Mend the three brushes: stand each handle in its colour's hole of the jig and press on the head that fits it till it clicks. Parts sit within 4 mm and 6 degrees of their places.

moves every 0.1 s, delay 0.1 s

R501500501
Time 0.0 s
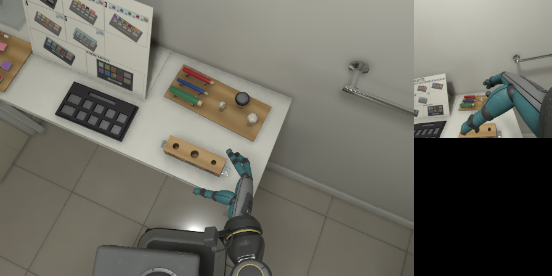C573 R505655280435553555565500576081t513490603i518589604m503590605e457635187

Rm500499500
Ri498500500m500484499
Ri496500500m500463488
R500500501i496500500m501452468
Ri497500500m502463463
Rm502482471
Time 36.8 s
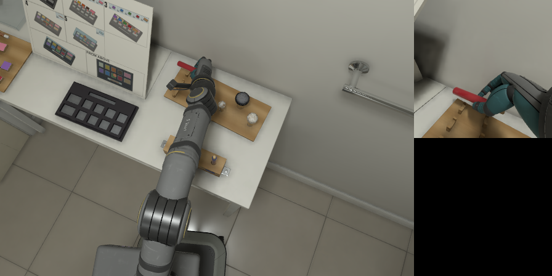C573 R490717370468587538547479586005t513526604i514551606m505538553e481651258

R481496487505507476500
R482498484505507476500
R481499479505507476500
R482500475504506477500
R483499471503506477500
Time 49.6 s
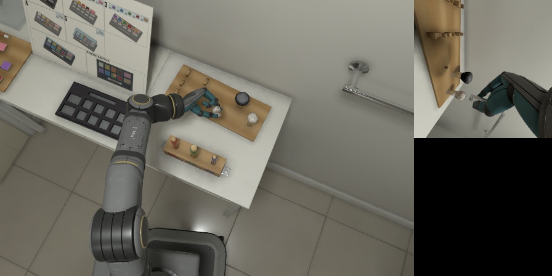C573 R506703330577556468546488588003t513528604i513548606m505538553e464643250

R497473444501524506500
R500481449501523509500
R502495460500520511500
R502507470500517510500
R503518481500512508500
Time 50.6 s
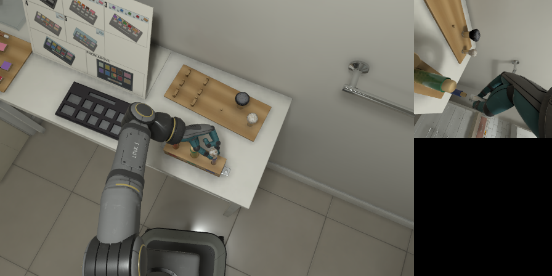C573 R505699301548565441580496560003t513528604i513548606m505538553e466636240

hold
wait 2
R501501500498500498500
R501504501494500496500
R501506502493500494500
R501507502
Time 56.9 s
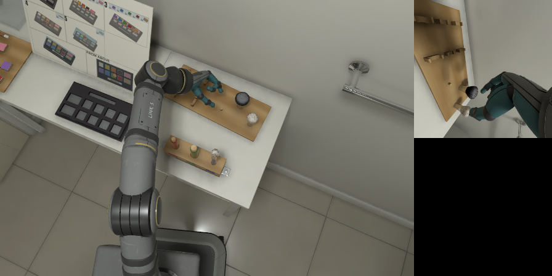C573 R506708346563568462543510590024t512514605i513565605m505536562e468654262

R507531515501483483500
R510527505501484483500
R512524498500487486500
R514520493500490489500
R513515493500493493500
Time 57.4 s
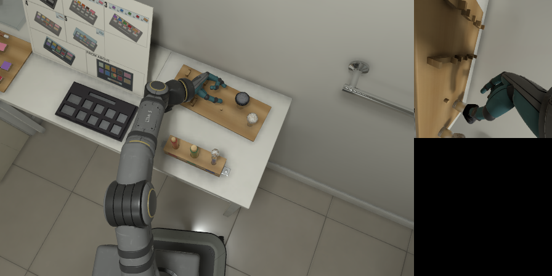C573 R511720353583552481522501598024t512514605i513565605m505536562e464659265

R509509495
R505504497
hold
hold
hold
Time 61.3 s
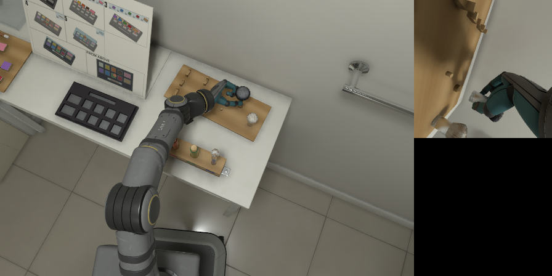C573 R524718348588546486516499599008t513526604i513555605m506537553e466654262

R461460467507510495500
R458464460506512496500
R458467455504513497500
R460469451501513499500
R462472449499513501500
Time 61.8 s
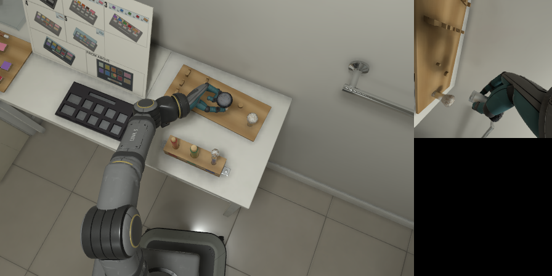C573 R510701335588543478529489595008t513526604i513555605m506537553e460644251

R464476448497513503500
R467484450496513505500
R472496458495512506500
R478509467495510506500
R486519479496507505500
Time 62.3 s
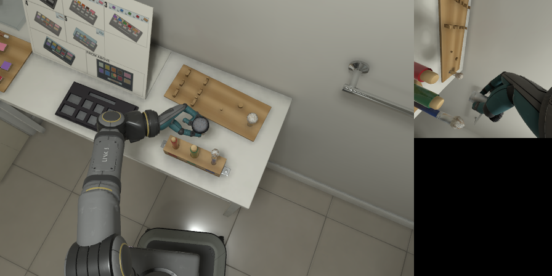C573 R495693314581545463545493589008t513526604i513555605m506537553e460636238

R492523487497504503500
R497517494
R499510497499501501500
R500504499
hold
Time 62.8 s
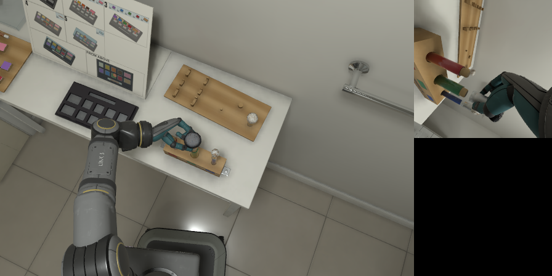C573 R491700307577547456550499586008t513526604i513555605m506537553e458636238

hold
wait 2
R500501500
R500503500501500500500
R499505499
R500506499
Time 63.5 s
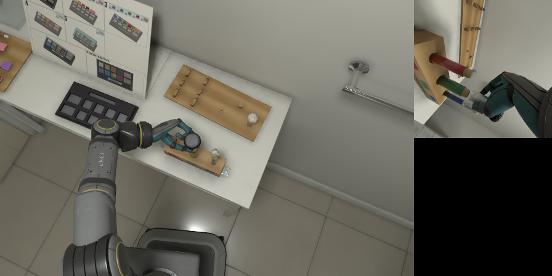C573 R491701307576547456551499586008t513526604i513555605m506537553e458637238

R500507500
R501507500
R501507500
R501506500
R500506500
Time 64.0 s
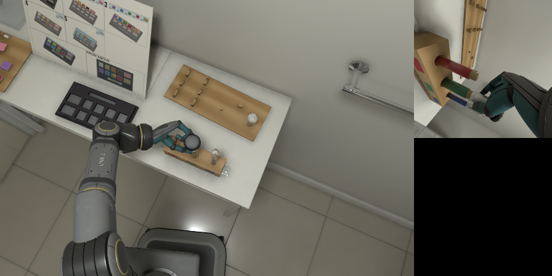C573 R491703307576547456551498586008t512526604i513555605m506537553e458637239

R500506501
R500505501500500500500
R501506500
R501506500
R501507500
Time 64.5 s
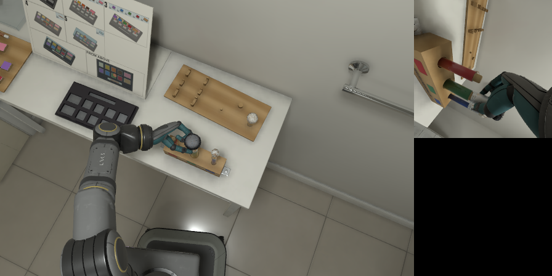C573 R490705307577547456551498586008t510526604i513555605m506537553e457638240

R501507500
R501508500
R501508500t510529487i506469485m500500499
R501509500
R501509500
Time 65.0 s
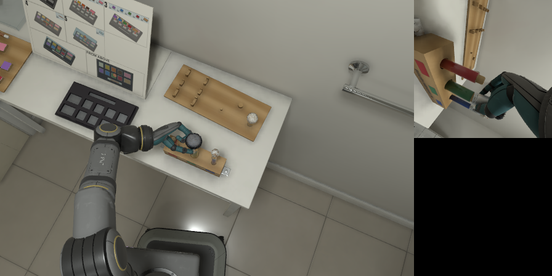C573 R490706307577547456551497586007t506527603i513555605m506537553e457638241

R501499500
Rt513529487i506470485
hold
R501499500500500500500
hold
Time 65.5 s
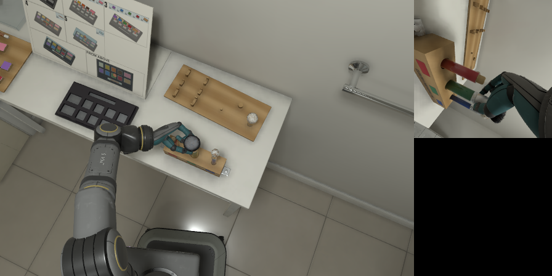C573 R490706307576547456551498586008t511526604i513555605m506537552e457638241

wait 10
Rt510530486
hold
hold
hold
Rt505516495i502484495
Rt499500500i500499500
Rt500499500i500501500
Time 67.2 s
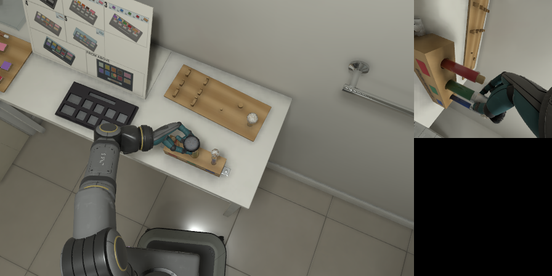C573 R490706307576547456551498586009t511525604i513555605m506537552e457638241

Rt500499500i500501500
Rt501499500i500502500
Rt501498500i500502500
Rt502492500i500507500m500499504
Rt502493500m500499506
Rt501495500i500503500m500498506
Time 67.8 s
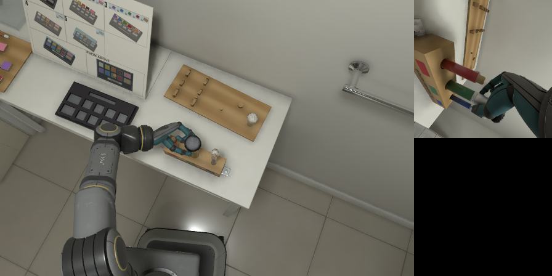C573 R490706307576547456551498586017t512519605i513561606m506537554e457638241

Rm500500505
Rm499501504
hold
Rm500500502
hold
Rm500500501
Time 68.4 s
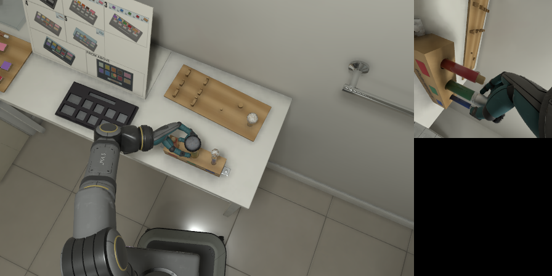C573 R490706307576547456551498586021t512516604i513562606m505536562e457638241

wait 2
R492495505
R484491510499501500500
R476487515
R475485518499500501500
R481482523499497503500
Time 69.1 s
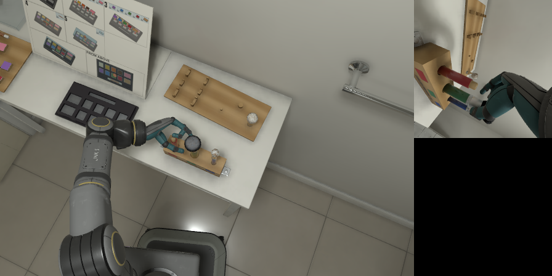C573 R485703310576547455551498586021t512516604i513562606m505537562e456639242

R491480530498494505500
R509480539497490508500
R525482546496486510500
R540486550495483512500
R549489550495481513500
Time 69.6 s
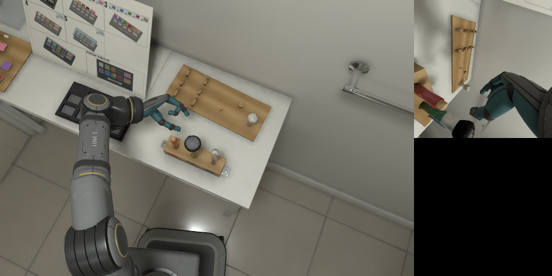C573 R485696325576553462541506591021t512516604i513562606m505537562e456641246

R556493548496480513500
R559496544498478513500
R561499539499477512500
R561502534500476511500
R560505528501476509500
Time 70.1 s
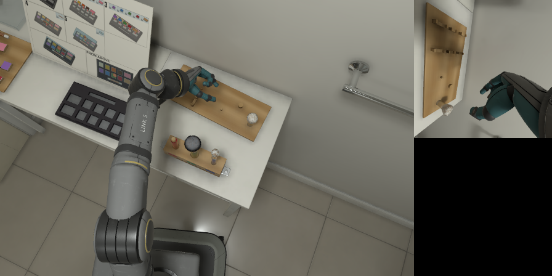C573 R507694344574564480512517598021t512516604i513562606m505537562e467643250

R557508522502475507500
R554511513505476504500
R550513505509476502500
R544514496512478499500
R536515487515479496500
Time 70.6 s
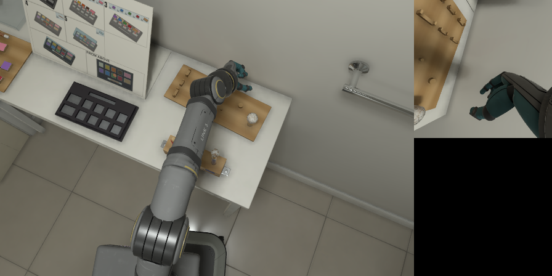C573 R528699353571570508477512597021t512516604i513563606m505537562e482644251

R524517478516481493500
R513518469517482493500
R500519461516481493500
R490520456514480494500
R481523452509478495500
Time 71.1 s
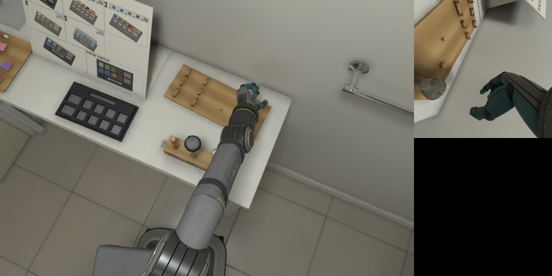C573 R536705343569558542452494587021t512516604i513562606m505537562e490640240

R476526452504477496500
R476532457497477498500
R479535466492479499500
R486534480490484500500
R492530491491489500500
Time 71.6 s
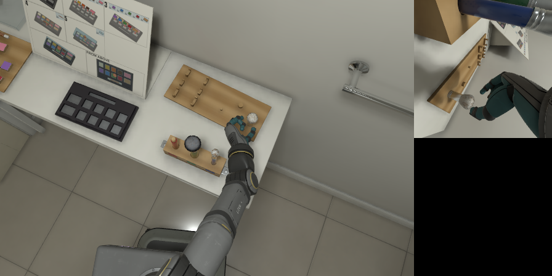C573 R528717326556555563427495569021t512516604i513562606m505537562e492637230

R496520499494494500500
R499511501
hold
hold
hold
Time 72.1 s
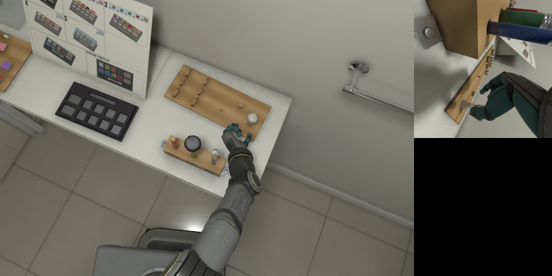C573 R526724325551559563422500563021t512516604i513562606m505537562e495639232

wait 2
R505506507
R510512513
R515516518
R516515518t501503500i500497500
R514511516t501506499i500494499
R512507513t500502500i499497500
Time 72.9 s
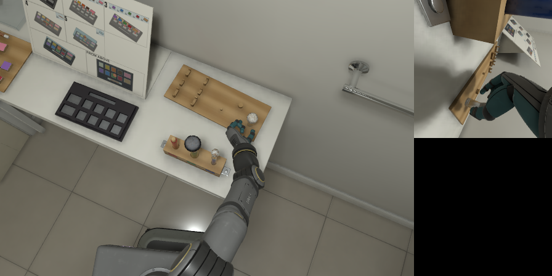C573 R530728330551559563422500563021t512516604i513562606m505537562e500643236

R508504509t500506499i500493499
Rt500499500i500501500
hold
Rt500500501i500498500
Rt500503500
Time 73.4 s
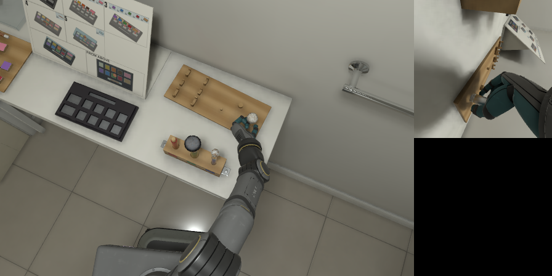C573 R533730333551559563422500563015t513520604i513558605m505537562e503646239

Rt500504500
Rt500505500i500496500
Rt500504500i500496500
Rt500504500i500496500
Rt499500500i500499500
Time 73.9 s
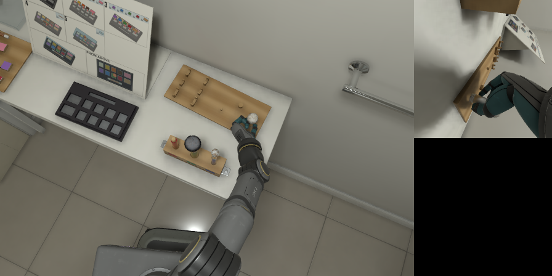C573 R533730333551559563422500563009t513524604i513554605m505537562e503646239

Rt501511496i502489496m500500499
Rt502522491i504478490m500500497
Rt504530486i506471485
Ri505473486m500500497
Ri505472486m500500497
